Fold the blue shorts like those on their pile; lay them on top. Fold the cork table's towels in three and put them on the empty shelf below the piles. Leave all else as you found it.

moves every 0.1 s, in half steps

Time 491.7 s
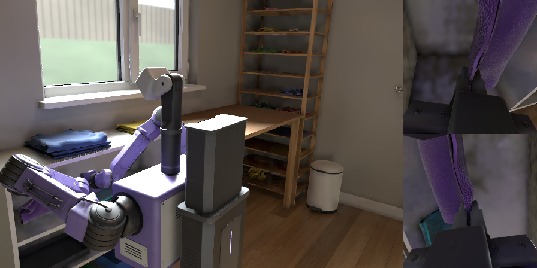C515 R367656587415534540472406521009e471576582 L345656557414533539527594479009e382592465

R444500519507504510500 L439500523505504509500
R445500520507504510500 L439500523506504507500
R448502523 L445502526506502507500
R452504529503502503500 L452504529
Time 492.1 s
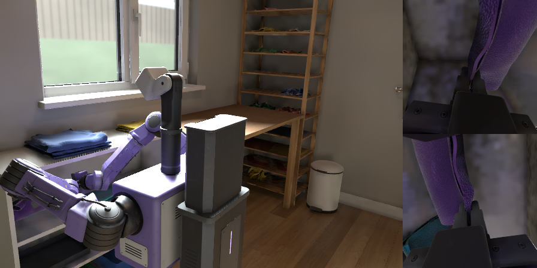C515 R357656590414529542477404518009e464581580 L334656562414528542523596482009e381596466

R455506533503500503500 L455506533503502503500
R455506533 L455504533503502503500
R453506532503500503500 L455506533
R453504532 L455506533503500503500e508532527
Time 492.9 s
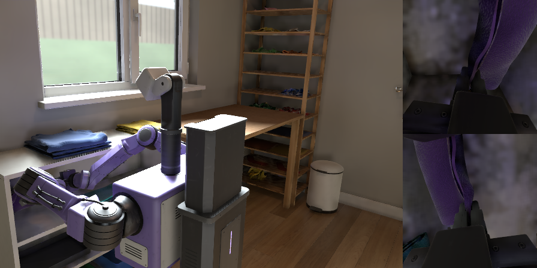C515 R339659603413525543480403516009e456595577 L317659574413524543519597484009e385607477

R481512513499500502500 L479512513
R503516497498500499500 L504516495499500497500
R520520485497500497500 L523520484
R524520480497500497500 L523520482497500497500
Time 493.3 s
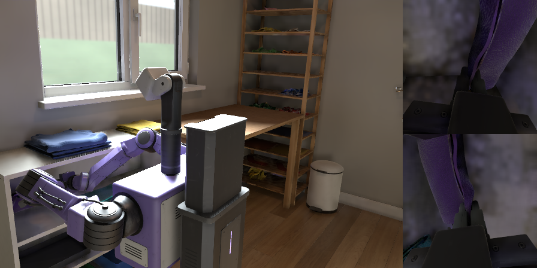C515 R340662602413526543479404517009e455598577 L317662573413526543521596484009e385608479

R522520481497500497500 L523522482497500497500
R522518481497500497500 L522518481495500496500
R523516484497500497500 L522516481497500497500
R523516484497500497500 L521514483497500497500
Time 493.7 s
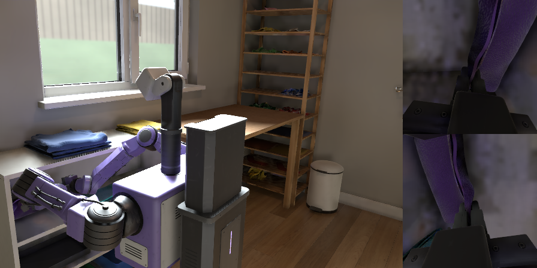C515 R344665599414529542477405519009e456596578 L321665570414529542523595481009e384607476

R521516483495500496500 L521516483497500497500
R521516483495500496500 L521516483495500496500e491498485
R521516483495500496500 L521518483495500496500
R521520483496500494500 L521520483496500494500
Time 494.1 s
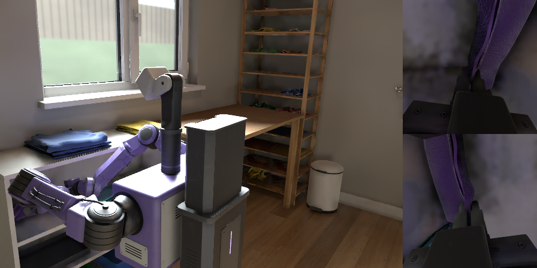C515 R348668596415532541474406521009e457594579 L325668567415532542526594479009e383606474

R520522485496500494500 L520522485496500494500
R520522485496500494500 L518522484496500494500
R520522485494500493500 L518522484495500496500
R517520486 L517520486495500496500
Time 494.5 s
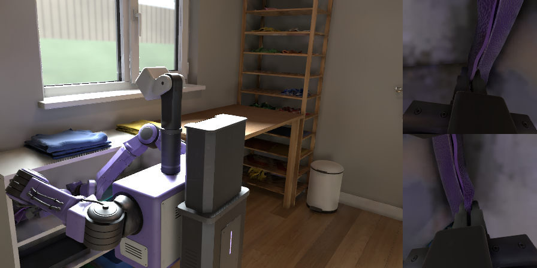C515 R352672593416537540470407523009e457594579 L329673564416536541529593477009e382606472

R513514490495502496500 L513514490495500496500
hold
hold
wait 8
R499502493 L501500494
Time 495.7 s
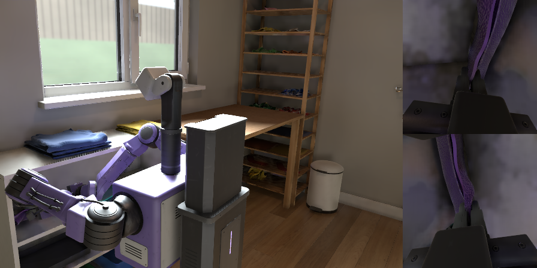C515 R353674592417539540469408525009e457593579 L330674563417538540530592475009e382605472

R499502488 L499502488
R498502484 L498502484499498497500
R498500484498500499500 L496502485
R498502484 L498500486
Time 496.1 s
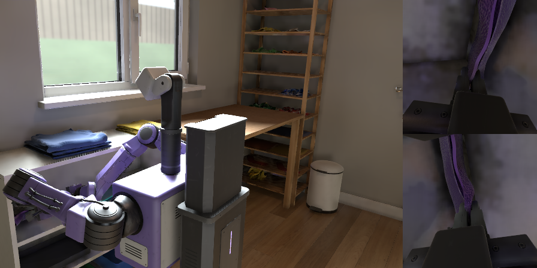C515 R352674590417539540469408525009e457594578 L329674561417539540531592475009e381605470

R498502484499500497500 L498504484498500499500
R504510486497500497500 L505510485497500497500
R510518487496500494500 L508518486495500496500
R514524489494500493500 L514524489494500493500
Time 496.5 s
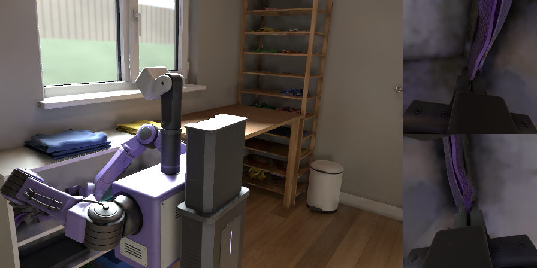C515 R353676587418541540467409526009e456593577 L330676558418541539533591474009e380604468

R514526489494500493500 L514526489494500493500
R513522490493500495500 L514522489496500494500e495508491
R510520491495500496500 L510520491495500496500
R510516493495500496500 L510518493495500496500
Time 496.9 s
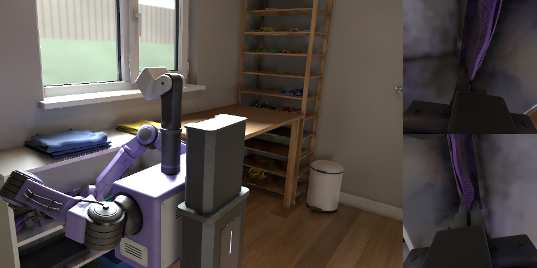C515 R355680585419545538464411529009e456594577 L332680556419545538536589471009e380605468

R510518493496500494500 L510516493495500496500
R510518493496500494500 L510516491496500494500
R509516491 L508516492
R505510493497500497500 L504510495
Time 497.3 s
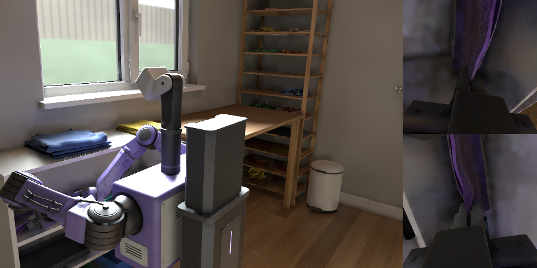C515 R357683584421548537461413531009e456595577 L334683555421549537539587469009e380606468

hold
hold
hold
R503502497 L503500497498500499500
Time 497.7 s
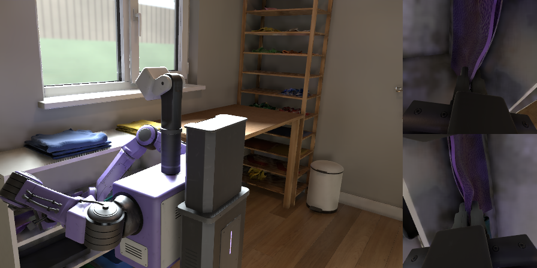C515 R357684583421549537461414532009e455595577 L334684554421549537539587469009e380606468

R507502494 L507502494
R510502493498500499500 L510502491497500497500
R510500493499500497510 L510502493499500497507
R506498496497500497507 L504498495499500497500
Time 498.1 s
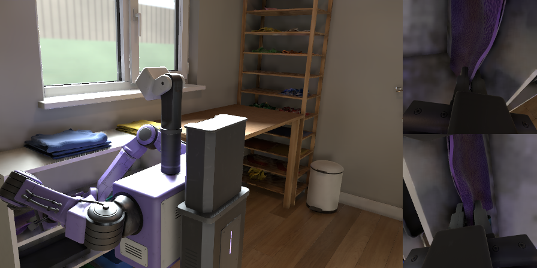C515 R359684582422550536460414532019e456594577 L336684553421550536540586468016e380605467

R501496498497500497504 L500496500497500497514
R497492503 L497492503
R497492503499500497507 L497492503497500497507
R497492503497500497500 L497492503
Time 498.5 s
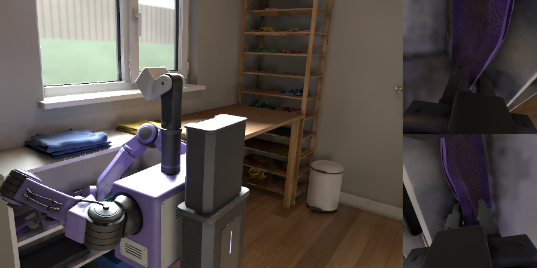C515 R358683582423552536458415533030e456593576 L336683554422552535542584467030e380604467

R497492501 L497492501497500497500
R505494498497500497500 L505494498
R514496493 L514496493497500497500
R519498491497500497500 L520498489
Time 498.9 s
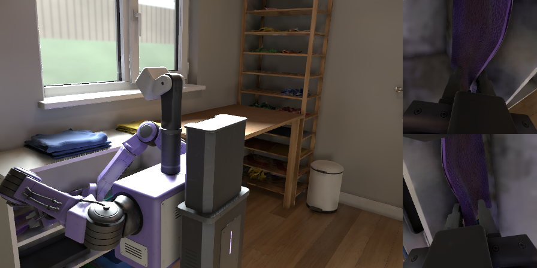C515 R360682582424554535457417534030e457591576 L337682553423554535543583465030e380603466

R520500489 L520498489499500497500
R520500489497500497500 L520500489499500497500
R520500489 L520500489497500497500
R525496487497500497500e508480497 L524496486497500497500e498494490
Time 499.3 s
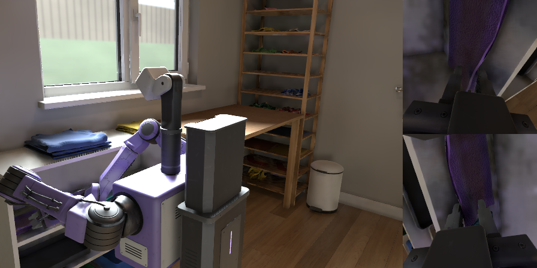C515 R364682580425556534455418536030e458588577 L341682551425556534545582464030e380601465

R531494485497500497500e510476498 L531494485495500496500e499490488
R533490484497500497500 L533492484e499488488
R533490484497500497500 L534490482495500496500e500482489
R535490485495500496500 L536490483e500484489
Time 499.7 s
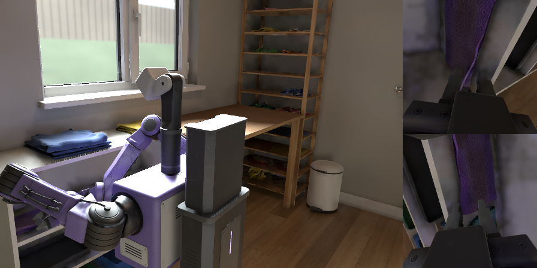C515 R370680577426558533453420537030e460584577 L347680548426559533547580462030e379599463

R536488483496500494505 L534488482496500494505
R536482483494502489500 L532484477494502489500
R535476480492504483504 L526474472492504483504
R537470481492506479500 L524470467492504479500
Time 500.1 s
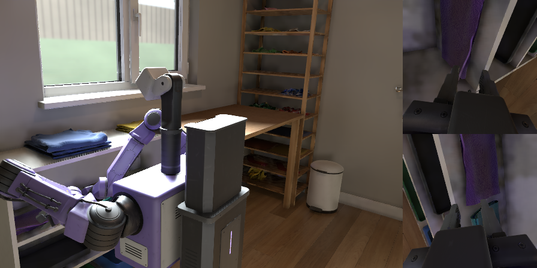C515 R377677574431565531448425541039e464577575 L353677543431565532552575459039e379594459

R538470479493506477504 L524470465491504476504
R539470482491506476500 L524470465491504476500
R539470482491506476505 L526470466490506478505
R539468482491506476500 L526470466490506478500e499480447
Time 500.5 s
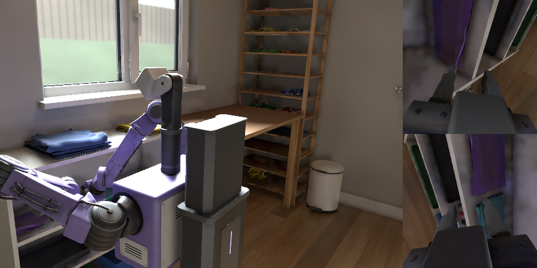C515 R384671570443576530439436547048e468566564 L357671537443576530561564453048e380588450

R537468481493506477504 L526470466491506476504
R535470480493506477500 L524470467493506477500
R535470480491506476504 L524470467493506477504
R539470482491506476500 L525468467490506478500
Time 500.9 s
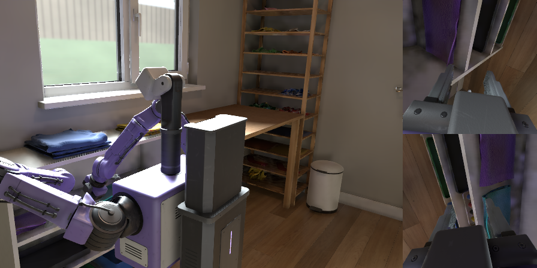C515 R390665567456585528433448552056e473559560 L362666531456585528567552447056e380585440

R539470480489506475504 L526468466490504478504
R539472480491506476500 L524470465490504478500
R536472483490504478500 L522472466492504479500
R525482489493504486500 L516482479494504484500
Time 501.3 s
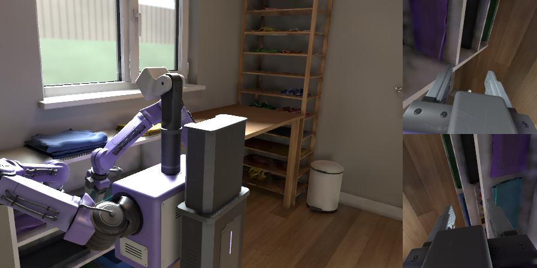C515 R398660563469592524428461557060e479559567 L367660524469592524572540443060e381583432

R511490494497502492500
hold
hold
hold
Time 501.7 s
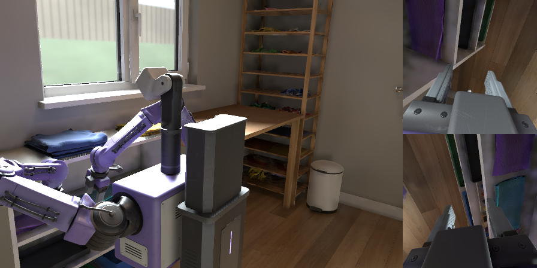C515 R398659563471593524427463558060e479559568 L367659524471593524572538442060e381583431

R512496497500500500509 L511494494500500500509
R524492491500500500517 L523490488500500500517e503498488
R532486488 L531486485
R532486486500500500509 L532486486500500500509
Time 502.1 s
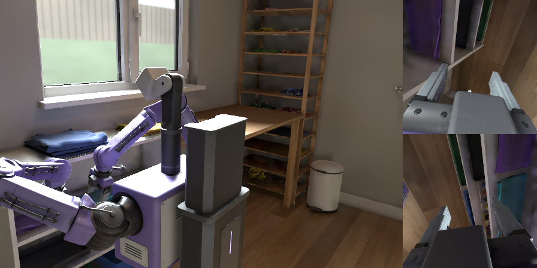C515 R403658561471593524428463558086e482557568 L371658522471593524572538442086e382582429

R532486486 L532488488
R532488486500500500508 L532488488500500500508
R532486486 L532486486
R530488487 L530486487
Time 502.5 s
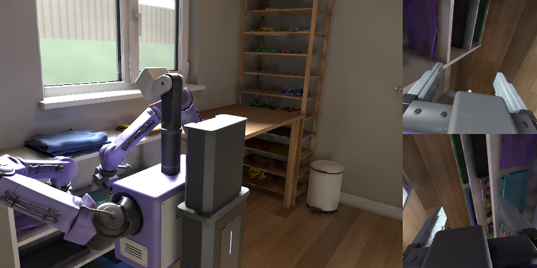C515 R409655559471593524428462558094e488553566 L377655520471593524572538442094e384580427

R521492492 L521492492
hold
L501500498
hold
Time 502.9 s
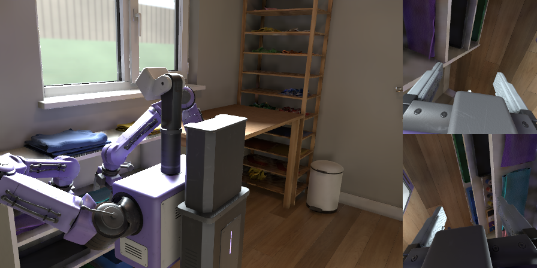C515 R410654558471593524428462558094e490552566 L379654519471593524572538442094e384578426

hold
hold
hold
hold
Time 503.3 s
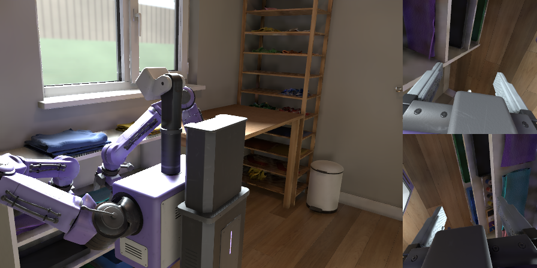C515 R410654558471593524428463558094e490552566 L379654519471593524572538442094e385578426

hold
hold
hold
hold
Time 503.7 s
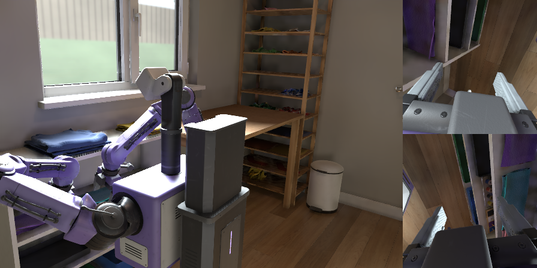C515 R410654558471593524428463558094e490552566 L379654519471593524572538442094e384578426

done
